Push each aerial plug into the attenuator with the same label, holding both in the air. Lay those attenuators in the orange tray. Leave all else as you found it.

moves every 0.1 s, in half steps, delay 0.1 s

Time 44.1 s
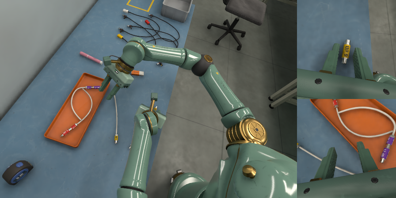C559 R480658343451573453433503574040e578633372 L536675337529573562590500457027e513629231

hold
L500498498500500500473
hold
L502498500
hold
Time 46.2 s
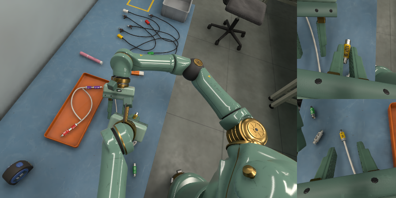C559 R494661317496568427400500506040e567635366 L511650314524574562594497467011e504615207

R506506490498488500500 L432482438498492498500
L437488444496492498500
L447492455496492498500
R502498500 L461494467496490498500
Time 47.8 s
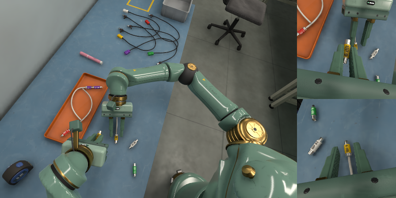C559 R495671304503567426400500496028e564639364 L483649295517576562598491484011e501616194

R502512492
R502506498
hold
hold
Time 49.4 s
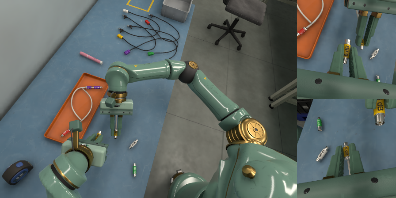C559 R495659303502567426400500497012e562635363 L483648295517576562598492484011e501616194

R463438521496516506500
R457450523496520508500
R459468519496520506500
R470486511496518506500
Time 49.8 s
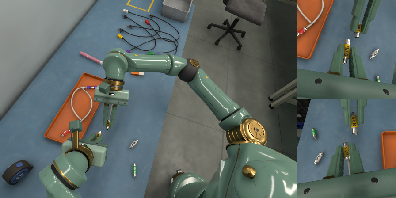C559 R487648307491565424400497509012e561631361 L483648295517576562598492484011e501616194

R482496502498512504500
R492498500498506502500
hold
hold
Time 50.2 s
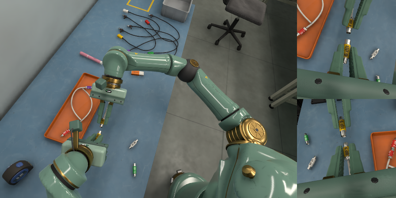C559 R483647308484563424402495517012e561631361 L483649295517576562598492484011e501616194

hold
R502498490
R503496480500502500500
R501496480
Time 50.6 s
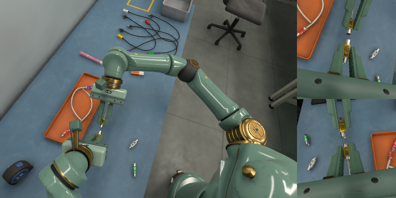C559 R483647307484563424402495517012e561631361 L483649295517576562598492484011e501616194

R500496484
R500498488498500502500
R500500492
R502500494
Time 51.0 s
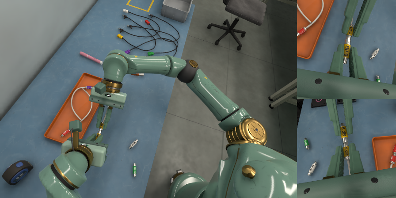C559 R483647304483562424402494518012e560632361 L483649295517576562598492484011e501616194

R502502494
hold
hold
hold
R500498490
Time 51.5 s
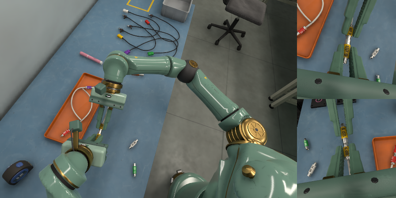C559 R483647304482562423402494518012e560632361 L483649295517577562598492484011e501616194

R498496482
R499496478
R499496476
R499498476
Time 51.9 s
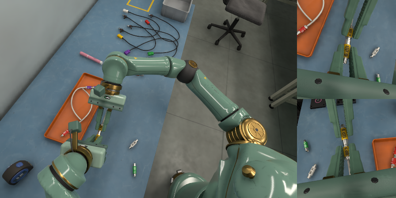C559 R482647302482563424402494518012e559632360 L482648294517577561598491484011e501616194

R499498474
hold
R502498484
R504500494
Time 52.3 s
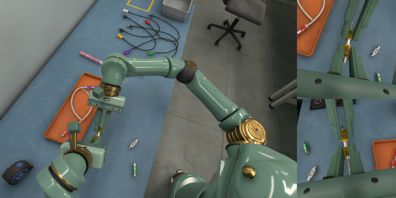C559 R482647301482563424402494518012e559632360 L482648294517577561598492484011e501616193

R506500506
R506500510
R504500510
R502500506
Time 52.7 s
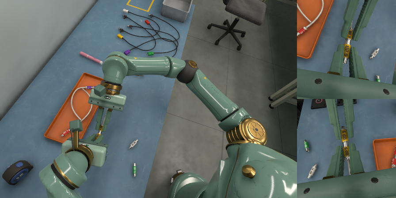C559 R483647302483562423402494518012e560632361 L483649296517576562598492484011e501616194

hold
hold
L500498498500500500518
hold
hold
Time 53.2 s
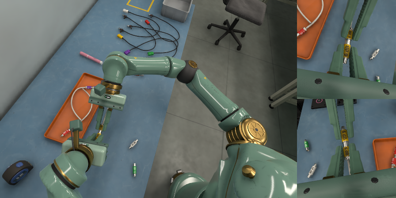C559 R483647303483562423402495518012e560632361 L483649296517576562598492484026e501616194

L502498498
R492498504502506498500 L502486494
R472500509502514498500 L500466486
R445500519502522498500 L503446474
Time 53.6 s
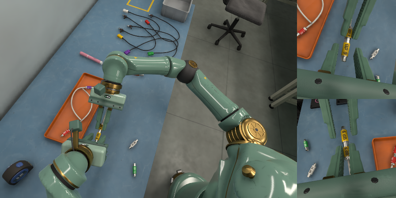C559 R482647303482563424402495519012e560632360 L483648295517576562598492484029e501616194

R421500528502528496500 L505434460
R407504532504530496500 L509434452e511460462
R401508533504528496500 L513446450
R407514534504528498500 L515460456500500500510
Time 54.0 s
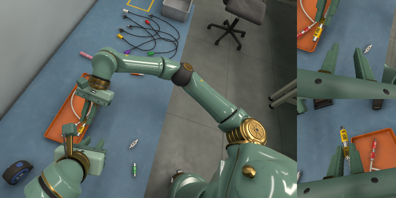C559 R464648310469565430408498539012e549629349 L483634286516576562598492484029e503607185

R413526532504528498500 L511472466
R433530526504524498500 L509480478
R458528517504520498500
R478522509502514500500
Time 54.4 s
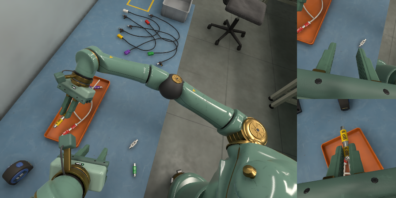C559 R449653315460567437415500553012e541628336 L485629280517576563598492484039e504606181

hold
hold
R500496500
hold
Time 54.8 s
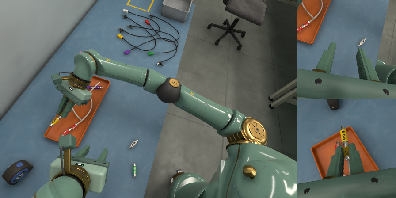C559 R446656317457567440419500558012e540629335 L485628280517576562598492484039e504605181

hold
hold
hold
R504522500
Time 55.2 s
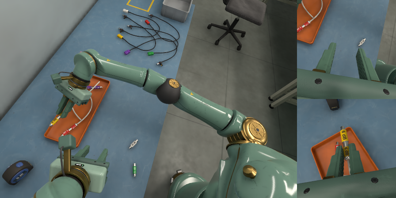C559 R445656317457567440419500558012e539629334 L485628280517576562598492484039e504605181

R506544504
R506554506
R504550504
R504542502
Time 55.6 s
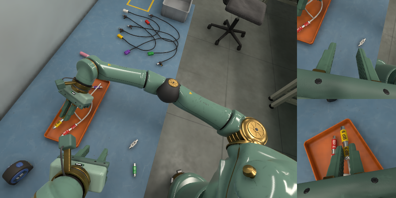C559 R446666318457567440419500558012e541634337 L485629280517576562598492484039e504605181

R502532500
R502520500
R502510500500500498510
R502502500
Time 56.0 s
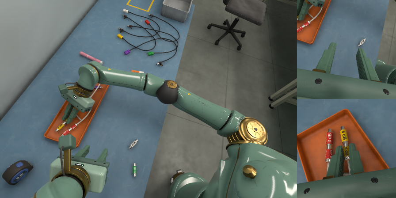C559 R446672318457567440419500558012e541638338 L485629280517576562598492484039e504605181

hold
hold
R504496502
R512476506
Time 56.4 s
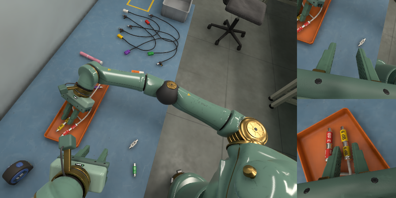C559 R446672318457568440419500558022e541638338 L485628280517576562598492484039e504605181

R524454515
R537438523500508502500
R549432527500514502500
R559430530498520504500
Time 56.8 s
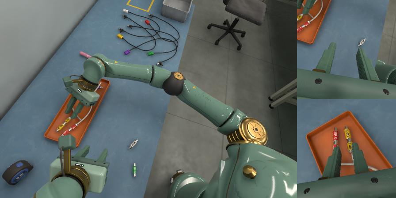C559 R452662322454567442421500562022e547635347 L485629280517576562598492484039e504605181

R563434530496526504518e584476580
R567440530496528504500
R571446530496528502500
R573450530496530502500
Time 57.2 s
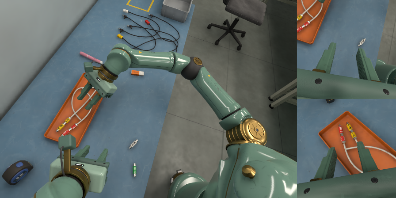C559 R466649328442565451435499576040e565631364 L485629280517576562598492484039e504606181

R569456528496532504500
R557464524496530504500
R544472519496526504500
R528482513498520502500
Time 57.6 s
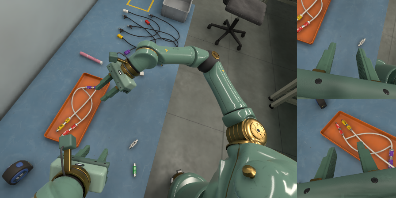C559 R479640334430562464454499589040e582628373 L486628280517576562598492484039e504606181

R516488508500514500500
R508494504500508500500
R504496500
hold
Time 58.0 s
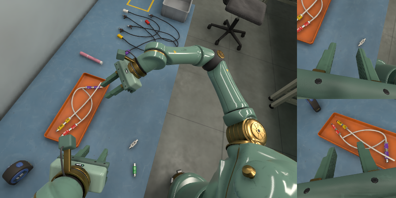C559 R482639336427561470462500593040e587627375 L485628280517576562598492484039e504606181

hold
hold
hold
hold
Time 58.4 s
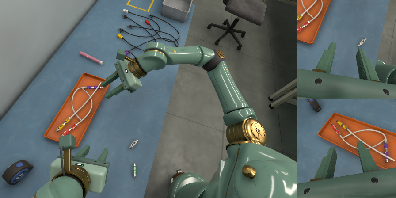C559 R482638336427561470462500593040e587627375 L485628280517576562598492484039e504606181

hold
hold
hold
